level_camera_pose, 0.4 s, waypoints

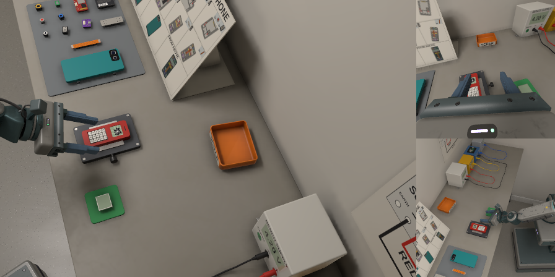R -185 858 460, 85 51 14, 16 1 -99, 66. Base. Camera 975, 8 88 48, 100 -9 0
R454714365585551514516501401066 B500500500

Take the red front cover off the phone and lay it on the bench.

R453725377574561527535499406066
